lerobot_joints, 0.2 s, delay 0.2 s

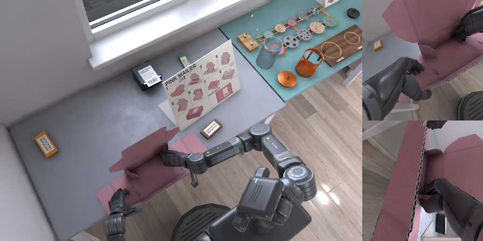R joints 52 22 -85 105 5 -63 17, 459 24 20, 56 -24 -79, 43 90 3, 0, tips 14 45 121, 22 57 125, 4 57 124, -12 57 121, -28 56 110. L joints -10 52 1 120 59 -57 19, 370 287 42, -6 -34 -94, -99 15 1, 61, tips 15 -9 124, 21 -85 125, 4 -84 125, -12 -85 122, -28 -87 109. Torso joints 297. Base. Camera 42 315 1428, 34 -29 -89, -56 -83 5
{"right_j1.pos": 51.8, "right_j2.pos": 22.0, "right_j3.pos": -85.2, "right_j4.pos": 105.2, "right_j5.pos": 4.6, "right_j6.pos": -62.6, "right_j7.pos": 17.1, "right_grip.pos": 0, "right_thumb_x.pos": 13.7, "right_thumb_y.pos": 45.0, "right_thumb_z.pos": 121.3, "right_index_x.pos": 21.6, "right_index_y.pos": 56.8, "right_index_z.pos": 124.7, "right_middle_x.pos": 4.1, "right_middle_y.pos": 56.6, "right_middle_z.pos": 124.0, "right_ring_x.pos": -12.2, "right_ring_y.pos": 56.7, "right_ring_z.pos": 120.7, "right_little_x.pos": -28.4, "right_little_y.pos": 55.6, "right_little_z.pos": 109.8, "left_j1.pos": -10.2, "left_j2.pos": 52.1, "left_j3.pos": 1.0, "left_j4.pos": 119.7, "left_j5.pos": 59.3, "left_j6.pos": -57.1, "left_j7.pos": 19.1, "left_grip.pos": 64, "left_thumb_x.pos": 15.5, "left_thumb_y.pos": -8.5, "left_thumb_z.pos": 123.9, "left_index_x.pos": 21.1, "left_index_y.pos": -84.7, "left_index_z.pos": 125.3, "left_middle_x.pos": 4.2, "left_middle_y.pos": -84.4, "left_middle_z.pos": 125.2, "left_ring_x.pos": -12.1, "left_ring_y.pos": -85.1, "left_ring_z.pos": 122.0, "left_little_x.pos": -27.6, "left_little_y.pos": -87.1, "left_little_z.pos": 109.5, "t1.pos": 297.4, "forward.pos": 0.0, "left.pos": 0.0, "turn_left.pos": 0.0}

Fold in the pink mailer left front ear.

{"right_j1.pos": 51.2, "right_j2.pos": 22.2, "right_j3.pos": -85.6, "right_j4.pos": 104.2, "right_j5.pos": 4.8, "right_j6.pos": -61.9, "right_j7.pos": 17.3, "right_grip.pos": 0, "right_thumb_x.pos": 19.8, "right_thumb_y.pos": 71.9, "right_thumb_z.pos": 106.2, "right_index_x.pos": 20.0, "right_index_y.pos": 39.4, "right_index_z.pos": 116.8, "right_middle_x.pos": 4.2, "right_middle_y.pos": 49.2, "right_middle_z.pos": 120.3, "right_ring_x.pos": -11.9, "right_ring_y.pos": 55.1, "right_ring_z.pos": 120.1, "right_little_x.pos": -26.6, "right_little_y.pos": 53.6, "right_little_z.pos": 109.1, "left_j1.pos": 5.9, "left_j2.pos": 47.2, "left_j3.pos": -9.6, "left_j4.pos": 117.3, "left_j5.pos": 53.5, "left_j6.pos": -64.6, "left_j7.pos": 25.4, "left_grip.pos": 62, "left_thumb_x.pos": 14.9, "left_thumb_y.pos": -9.9, "left_thumb_z.pos": 124.9, "left_index_x.pos": 21.1, "left_index_y.pos": -85.5, "left_index_z.pos": 125.3, "left_middle_x.pos": 4.1, "left_middle_y.pos": -84.7, "left_middle_z.pos": 125.1, "left_ring_x.pos": -12.1, "left_ring_y.pos": -85.3, "left_ring_z.pos": 122.0, "left_little_x.pos": -27.5, "left_little_y.pos": -87.0, "left_little_z.pos": 109.5, "t1.pos": 297.0, "forward.pos": -0.1, "left.pos": 0.1, "turn_left.pos": 0.0}
